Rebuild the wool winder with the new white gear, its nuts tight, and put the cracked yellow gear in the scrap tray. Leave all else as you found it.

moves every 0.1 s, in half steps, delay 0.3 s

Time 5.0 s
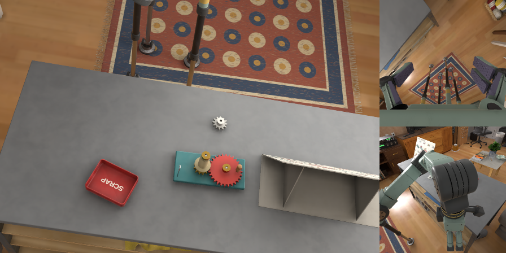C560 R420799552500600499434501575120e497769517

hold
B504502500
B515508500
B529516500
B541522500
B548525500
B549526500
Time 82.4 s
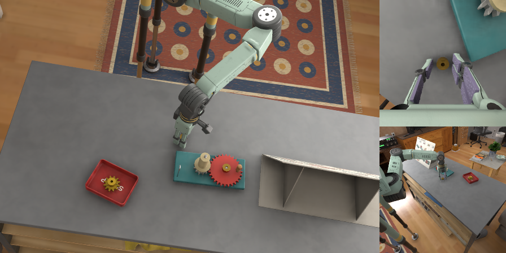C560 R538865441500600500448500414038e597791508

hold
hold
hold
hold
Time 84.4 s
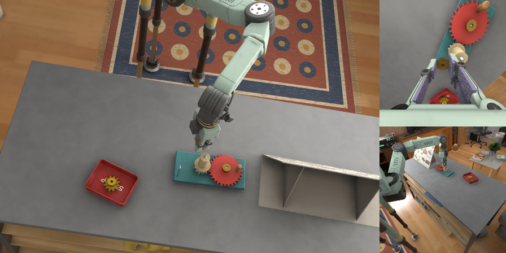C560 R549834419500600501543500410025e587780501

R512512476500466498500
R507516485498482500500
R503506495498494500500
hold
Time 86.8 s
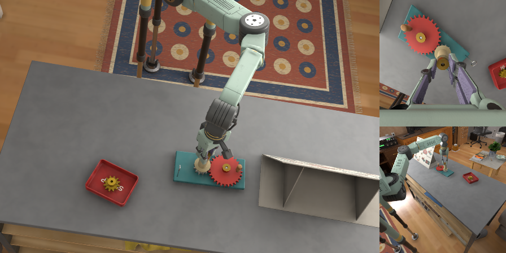C560 R553837412500600500406500467025e585788495

R498504500500622498500
R498502502500626500500
R500502502500626500500
R500502500500624500500
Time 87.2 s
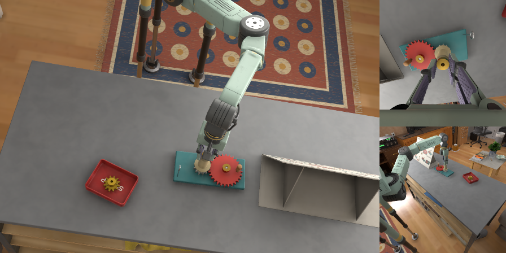C560 R553837412500600500414500552025e585790495

R500502500500624500500
R500502500500622498500
R500504502500626498500
R500504500500624500500
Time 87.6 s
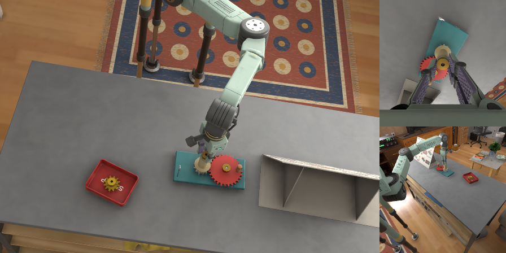C560 R553837412500600500486500599025e585792495

R500504500502622500500
R500504500500622500500
R500504500500624500500
R500502500500626498500
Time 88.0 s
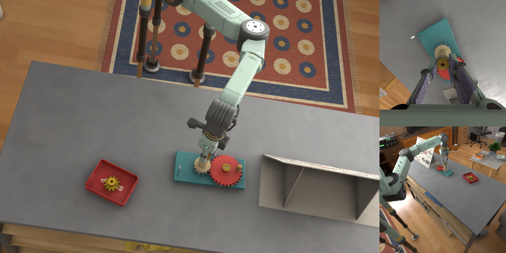C560 R553837412500600500569500573025e585794494

R500502500500616498500
R500502500500574500500
R500502500500528500500
hold
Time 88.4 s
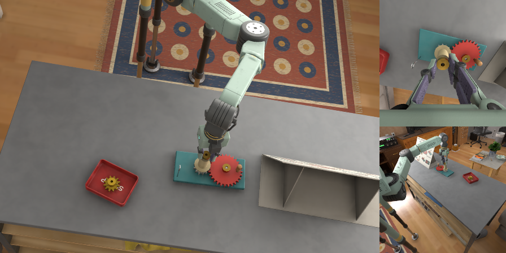C560 R553837412500600500600500494025e585795494

hold
R500502500500500500510
R500502500500500500509
hold
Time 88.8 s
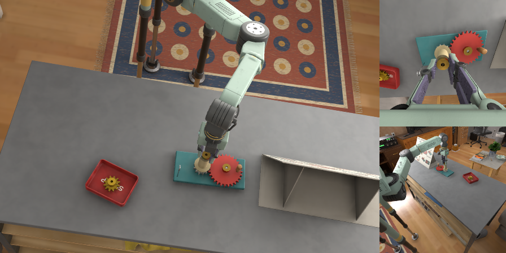C560 R553837412500600500598500481025e585795494

hold
R500500500500492500500
R500500500500450500500
R500500500500404500500e498500498
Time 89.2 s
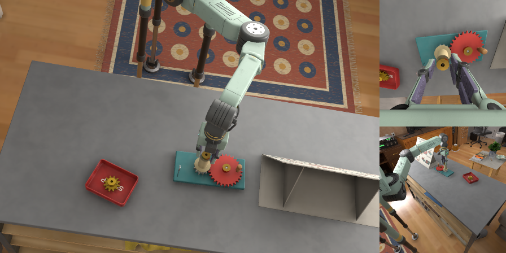C560 R553837412500600500598500481035e585795494

R500500500500380500500
R498500500500378500500
R500500500500376500500
R500500500500374500500
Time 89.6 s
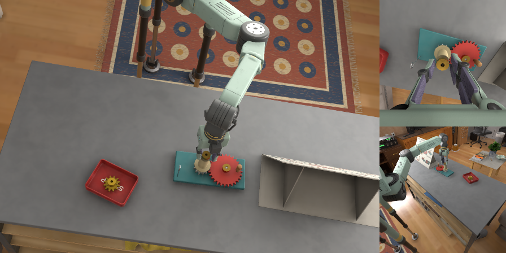C560 R553837412500600500593500537035e585795494

R502500500500376500500
R500500500500378500500
R500500500500376500500
R500500500500376500500
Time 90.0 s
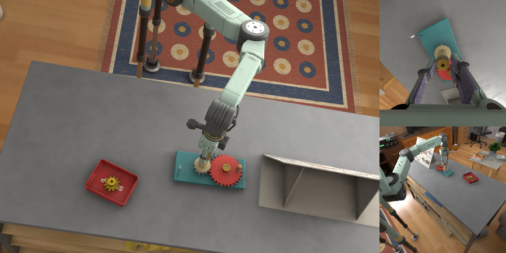C560 R553837412500600500529500596035e585793494

R500500500500378500500
R500500500498374500500
R500500500500374500500e501494504
R500500500500374500500
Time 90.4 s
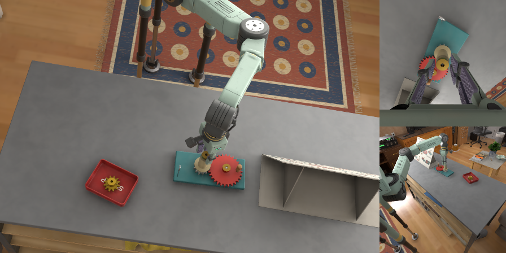C560 R553837412500600500443500582035e585791494

R500500500500376500500
R500500500498378500500
R500500500500376500500
R500500500500374500500
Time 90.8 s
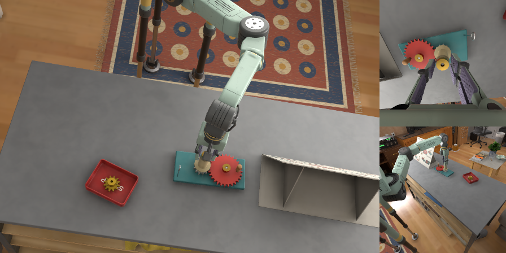C560 R553837412500600500400500506035e585789495

R500500500500378500500
R500500500500378500500e499490504
R500498500500376500500
R500500500500384500482
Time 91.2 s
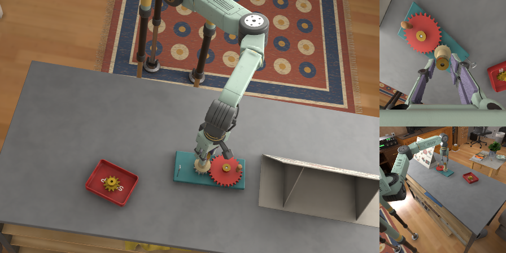C560 R553838412500600500433500426035e584787495

R500500500500428500500
R500500500500472500500
R500500500500496500500
hold
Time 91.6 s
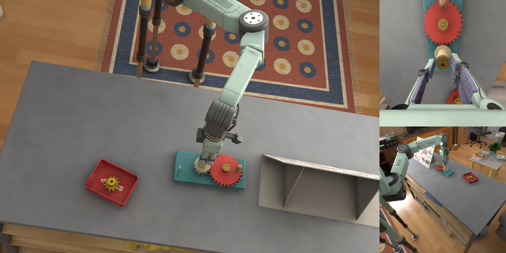C560 R553837412500600500502500400030e584784496

hold
hold
hold
R500500500500508500500
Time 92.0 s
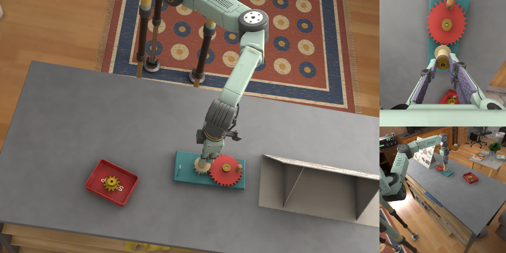C560 R553837412500600500504500400026e584784496

R500500500500550500500
R500500500500596500500
R500500500500618500500
R500500500500622500500
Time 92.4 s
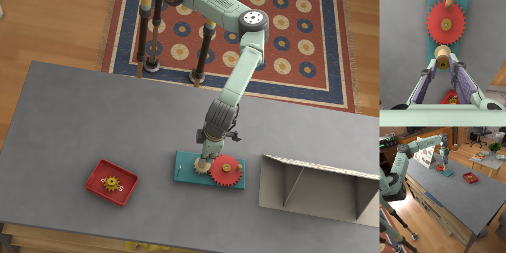C560 R553837412500600500490500401025e584785496

R500500500500624500500
R500500500500626500500
R500500500500624500500
R498500500500622500500
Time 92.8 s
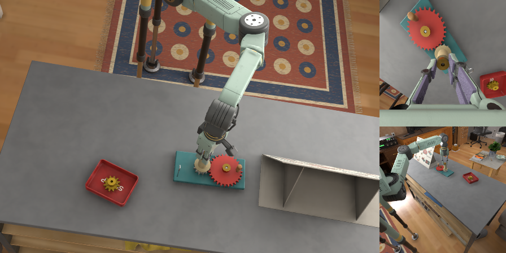C560 R553837412500600500417500444025e585787495

R498500500500622500500
R498500500502624500500
R498500500502626500500
R498500500500626500500
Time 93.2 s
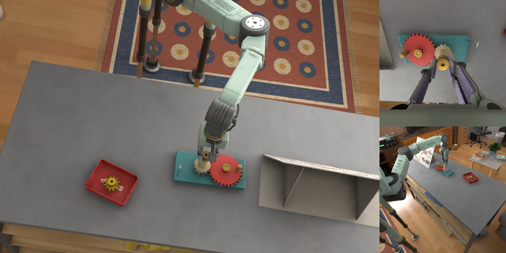C560 R553837412500600500404500529025e585790495

R498500500500624500500
R498500500502624500500
R498500502500624500500
R498500502500626500500
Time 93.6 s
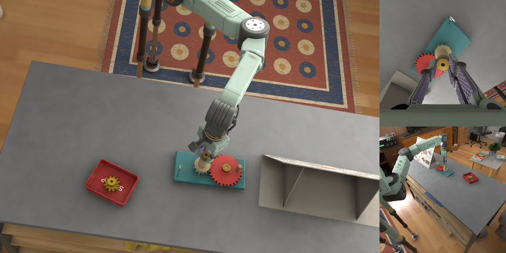C560 R553838411500600500464500593025e585792495

R498500502502624500500
R498500502502626500500
R500500502502624500500
R500500502502626500500
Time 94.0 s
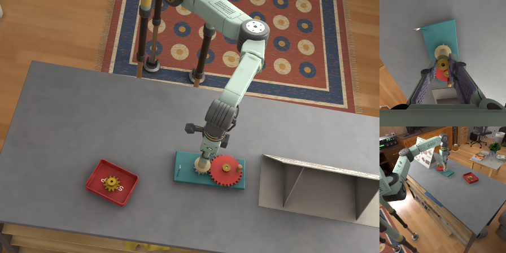C560 R553838411500600500550500587025e585794494

R500500502500626500500
R500500502500616500500
R500500502502576500500
hold
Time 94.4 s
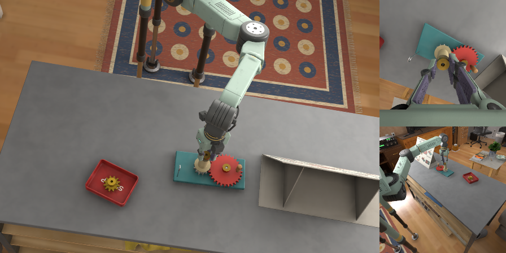C560 R553838411500600500599500515025e585795494

R500500502500506500500
hold
hold
R500500502500498498510
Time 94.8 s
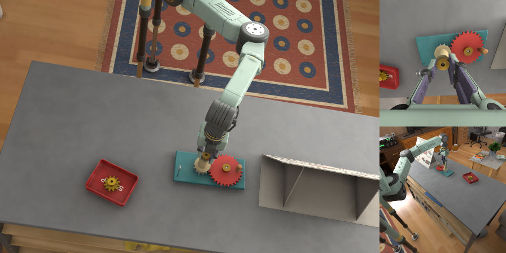C560 R553838411500600500598500481025e585795494

hold
hold
hold
R500500498502492500500
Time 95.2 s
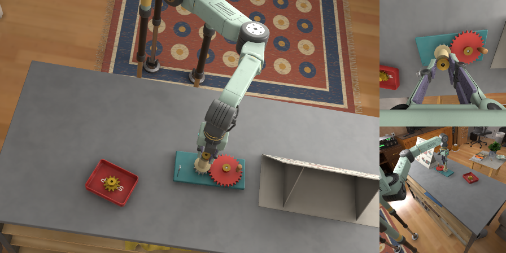C560 R553838412500600500598499481030e585795494

R500500498500450502500e499508496
R500500500500404500500
R502500500500380500500
R500500500500376500500
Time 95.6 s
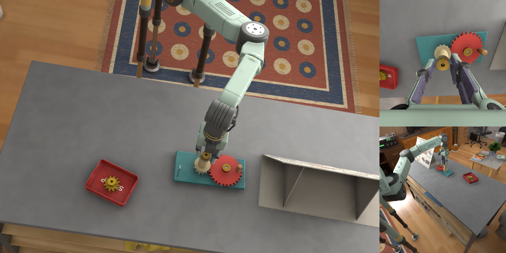C560 R553838411500600500600500495035e585796494

R500500500500374500500
R500500500500374500500
R500500500500378500500
R500500500500378500500
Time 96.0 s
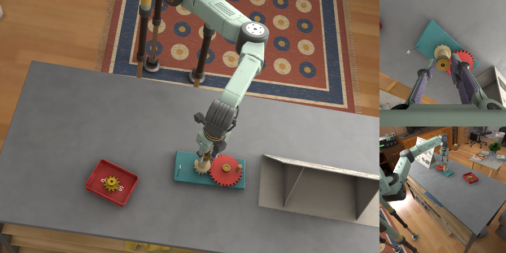C560 R553838412500600500567500574035e585795494

R500500500498376500500
R500500500498376500500
R500500500500376500500
R500500500500376500500
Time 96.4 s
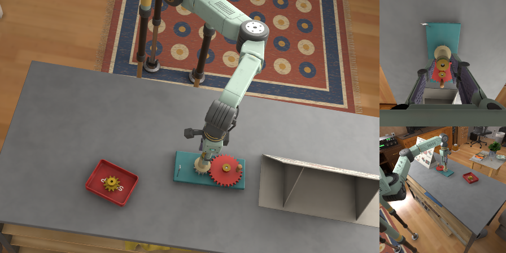C560 R553838411500600500484500599035e585793494

R500500500500376500500
R500498500500374500500
R500500500500376500500
R500500500500376500500
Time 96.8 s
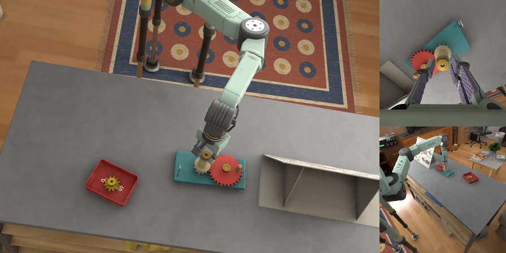C560 R553838411500600500413500549035e585791495

R500500500498378500500
R502498500498376500500
R500500500500374500500
R500500500500374502500
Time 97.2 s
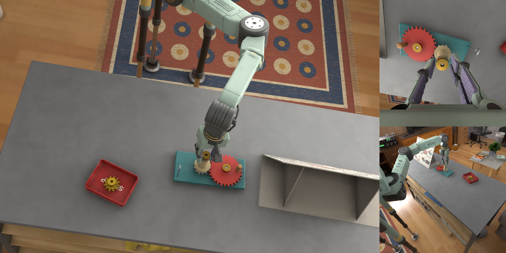C560 R553838411500600500407500463035e585789495

R500500500500376500500
R502500502500384500481
R500500500500424500500
R500500500500470500500
